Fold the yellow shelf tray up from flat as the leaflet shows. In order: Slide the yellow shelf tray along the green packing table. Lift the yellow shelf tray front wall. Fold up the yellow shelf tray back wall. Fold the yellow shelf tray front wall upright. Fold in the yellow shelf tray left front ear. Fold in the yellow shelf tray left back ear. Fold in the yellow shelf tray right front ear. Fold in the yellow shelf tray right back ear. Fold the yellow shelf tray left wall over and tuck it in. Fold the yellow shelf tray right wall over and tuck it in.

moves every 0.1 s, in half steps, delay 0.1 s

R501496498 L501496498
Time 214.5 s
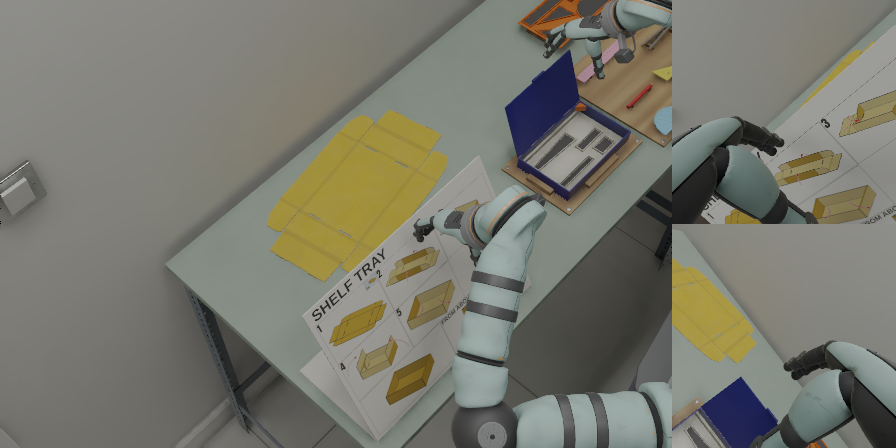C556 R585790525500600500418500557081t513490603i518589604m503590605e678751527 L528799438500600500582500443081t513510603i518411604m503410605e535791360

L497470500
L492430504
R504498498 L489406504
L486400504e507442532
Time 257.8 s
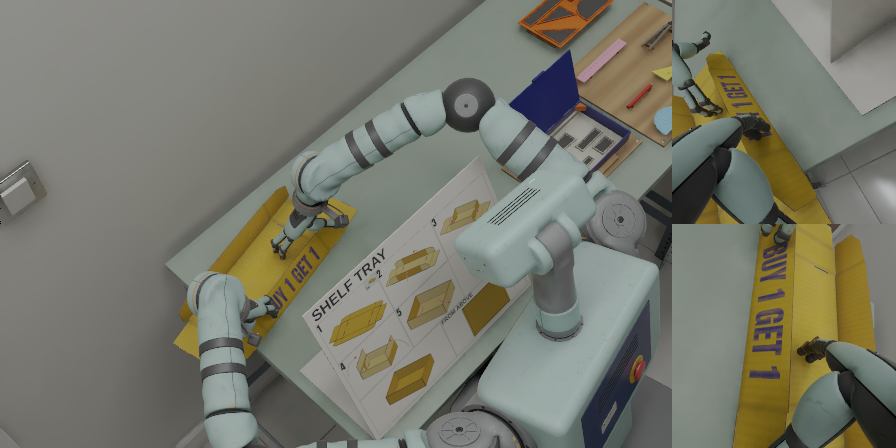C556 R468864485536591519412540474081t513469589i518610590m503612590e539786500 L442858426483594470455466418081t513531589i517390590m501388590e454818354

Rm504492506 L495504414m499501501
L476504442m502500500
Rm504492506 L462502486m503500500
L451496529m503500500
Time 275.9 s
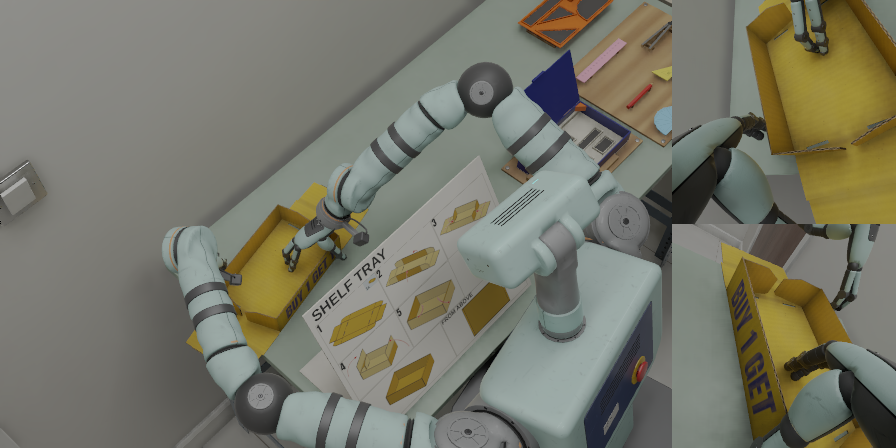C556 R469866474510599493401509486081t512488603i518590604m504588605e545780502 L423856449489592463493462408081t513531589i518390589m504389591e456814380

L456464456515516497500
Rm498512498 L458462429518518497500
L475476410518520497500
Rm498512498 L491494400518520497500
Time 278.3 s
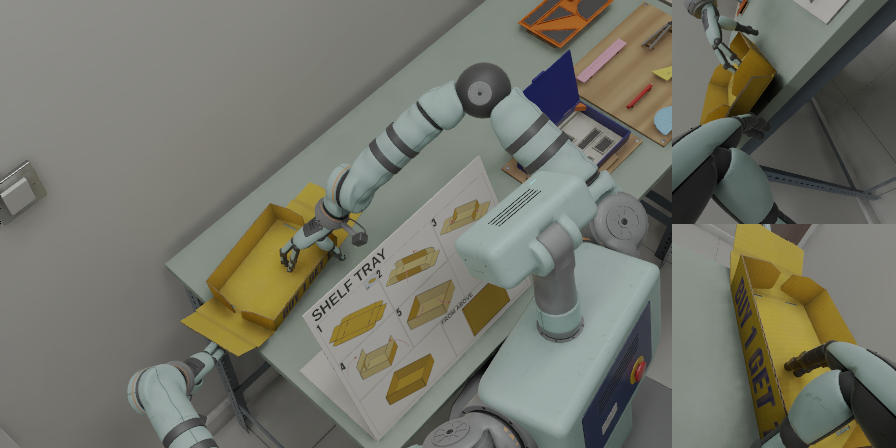C556 R468866474510599493401509486081t513488603i518590604m503594604e545780502 L419872415487599506454499411081t513531589i518390590m504390591e458831338

Rm501490503 L505486507
hold
Rm500489503
Rm500488503 L502496501t500499501i500501501m500501500
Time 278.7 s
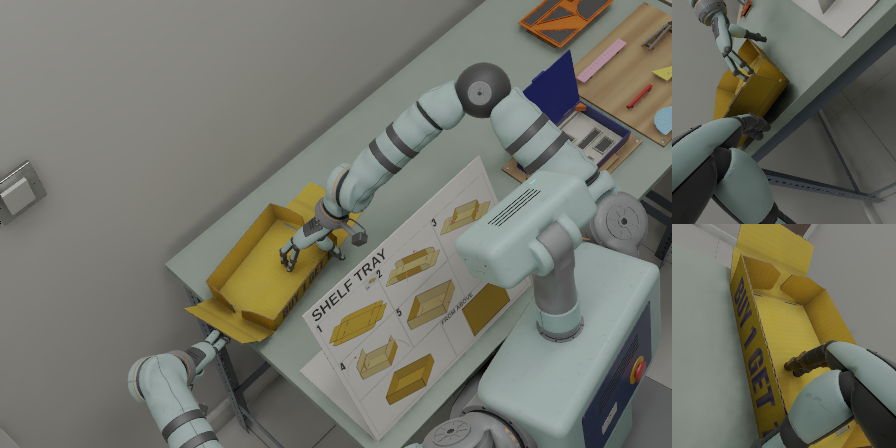C556 R468866474510599493401509486081t513488603i518590604m503594604e545780502 L420867417487599506454499411081t513531589i518390590m503389591e457829338

Rt500501500 L500482513500502500500t500494506i500507505m501507505
Rm501487503 L498462530500506500500t500489509i500512509m501512509
L506454539500506500500t500489509i500511509m500511509
Rm501487503 L517460541500506500500i500510508m500511508
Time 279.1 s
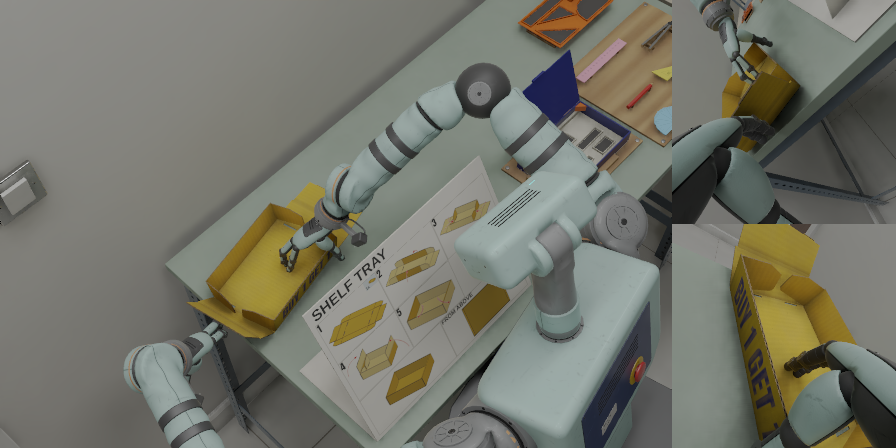C556 R468866474510599493401509486081t513489603i518590604m503593604e545780502 L420862421488599506452500413081t513524595i518398596m504397597e456827342

Rm501486503 L521464540502508501500t500496503i500508505m500505503
L524466542503508500500t500497502i500507504m500505503
L527470545t500496502m500504502
Rm501485503 L530474545500502500500t500496502i500503501m500501500
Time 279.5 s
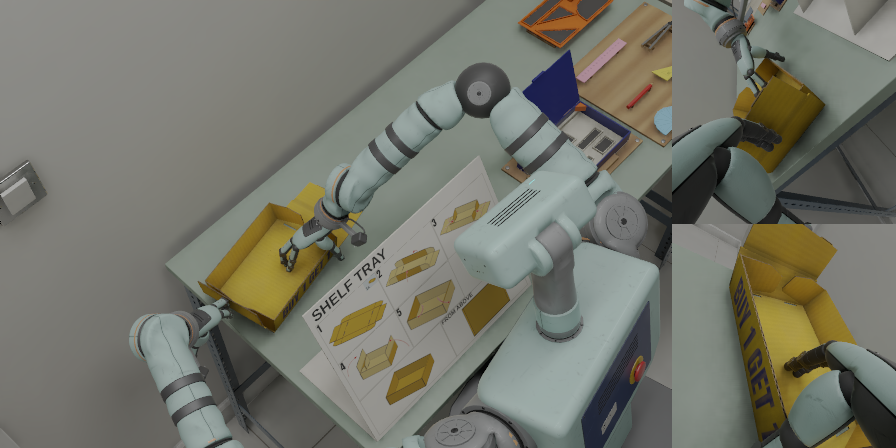C556 R468866474510599493401509486081t513489603i518590604m504593604e544780502 L424855429488599508447500415081t513518600i518406602m504405602e455825348

L522480532t500495501i499508503m500504501
Lt500482504i499515504m500509502
Rm500484503 Lt500477504i499517504m500510502
Lt500506498i500495498m500498500
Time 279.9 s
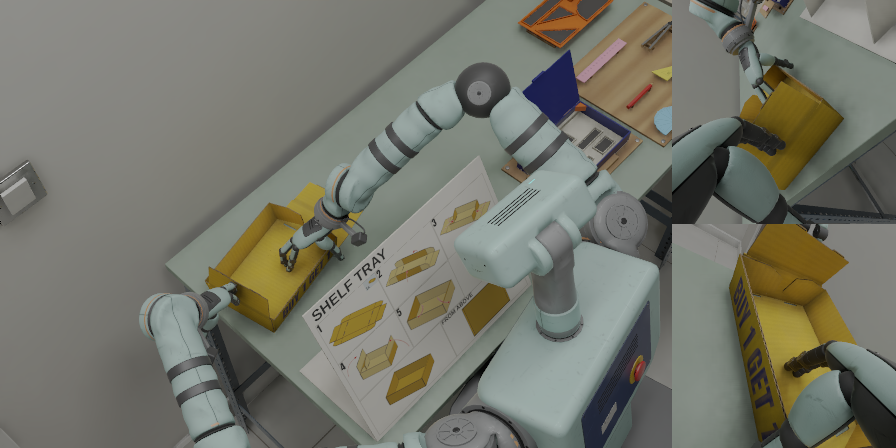C556 R468866474510599493401509486081t513489603i518590604m504593604e544780502 L428851435488599508447500415078t513507603i517418606m504413605e454823353

Rm500483503 Lt500510498m500492499
Lt500514497i501494498m500499500
L506494508t500500501i500508500m500511500
Rm501482503 L514490517501500498500t500491502i500508501m500511500
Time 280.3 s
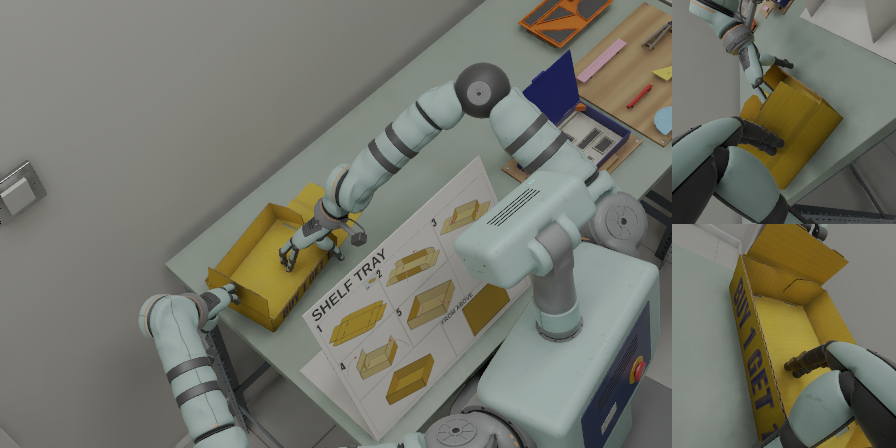C556 R468866474510599493401509486081t513489603i518590604m503592604e545780502 L428851435488599508447501415081t513512602i518413604m504412605e454823353

L517494523507500495500t500490502i500510500m500512500
L516500524511500494500t500491501i500511500m500512500
L517506523511500494500t500491500i500513500m500512500
Rm501481503 L516510522511500494500t500488500i500511500m500505500e501514508
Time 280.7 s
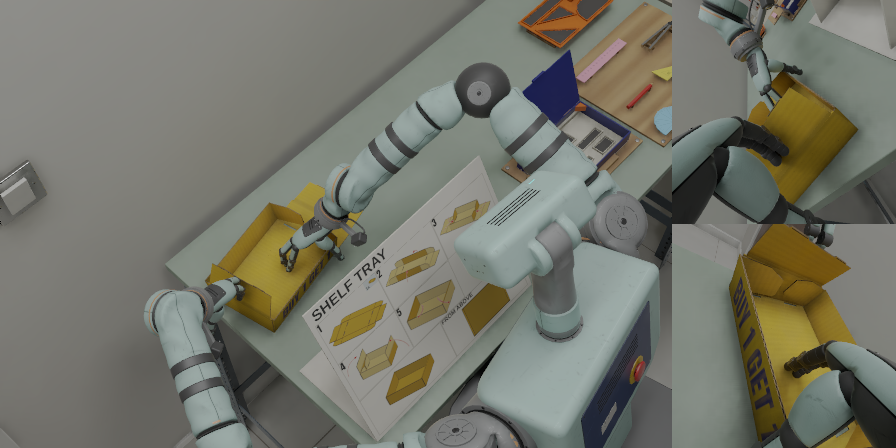C556 R468866474510599493401508486081t513489603i518590604m503592604e545780502 L431851440492599514447507416060t513502604i518427605m504430605e454825354

Rt499500499m501481502 L513510522511500494500t500488500i500505500m500505500
L513512519511500494500t500488500i500504500
Rt499501500 L513512519509500492500t500496500i500504500m500503500
Rt500502501m499493502 L511512520508500494500t501486498i500512498m500505499
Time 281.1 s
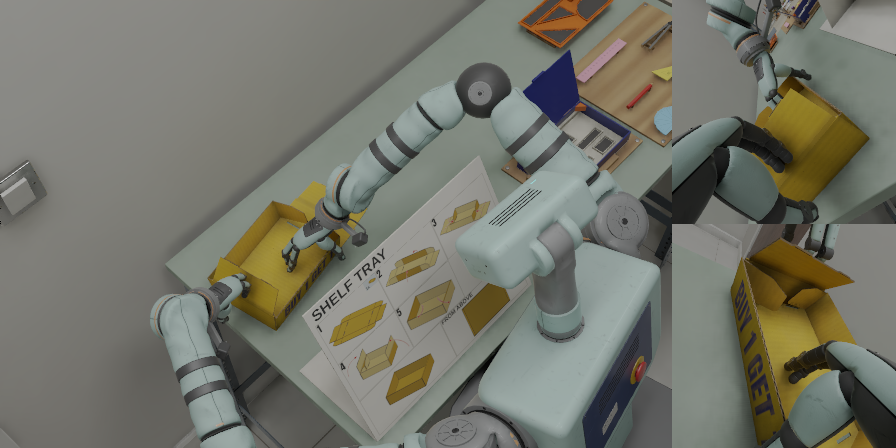C556 R468866474510599493401509486081t512488602i518590604m505580605e545780502 L434853444497597522447517417039t513488605i518436605m504437605e454828355

Rt500504501m499498502 L511514520t502475494i500516496m500508498
Rt501505501m499500502 L513514519t500499500i500496501m500497501
Rt500505501m499502502 L511512518500500500500t499507501m500493502
Rm498504502 L510514516m500489503
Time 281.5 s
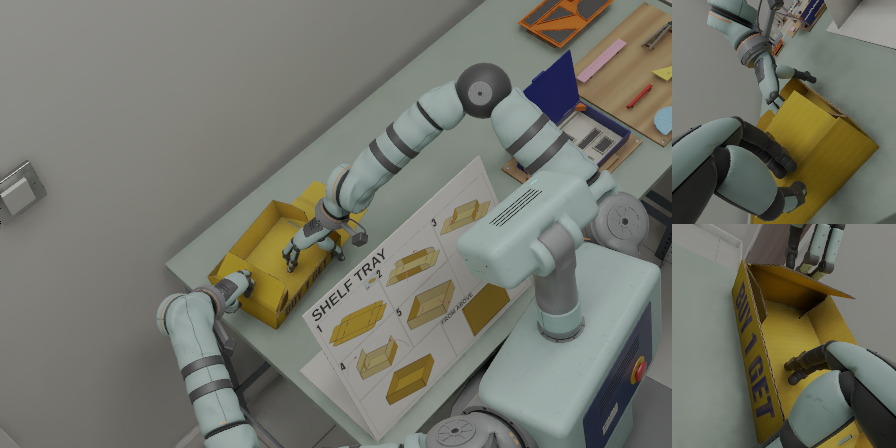C556 R469866474510599493401509486081t514491602i518590604m504580605e544780502 L436855448499597525448521417017t514475603i518447603m504443603e455831356

Rm499506502 L508516515i500487502m500490503
Rm499507502 L508522515i501486502m500489503
Rm500509501 L507522514i501484502m500489503
Rt497502501m500510501 Li501482502m500488503
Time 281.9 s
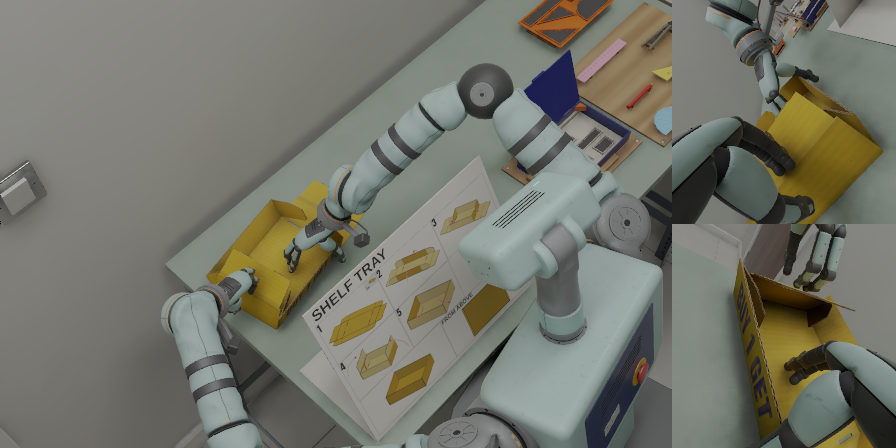C556 R469866473510599493401509487081t515492603i518590604m503582606e544780502 L437856450499596526448522417029t513485604i517446603m504441604e455832358

Rm500511500 Li502480502m500487503
Rt496502501m501513500 Li502479502
Rt496504501m501514499 Li502479502m500488503
Rt495504500m501515498 L503506508i502478502m499488503
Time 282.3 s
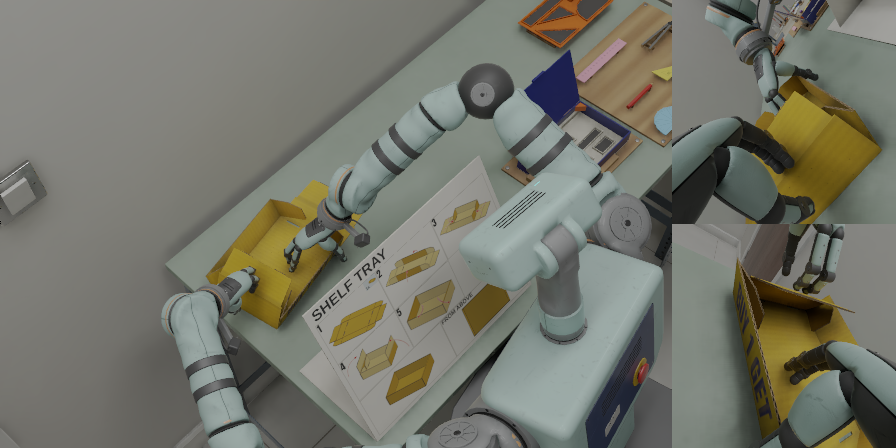C556 R469866474509599493401508487081t515489603i518590604m502584606e544780502 L437857450499596527448522417033t513485604i517442603m504437604e455833358

Rm502515498 L502490504i502479501
Rm502515498 L503486505i502479501
Rm503513498 L502492504
Rt500501501m502506499 L502500501i501494500m501506499
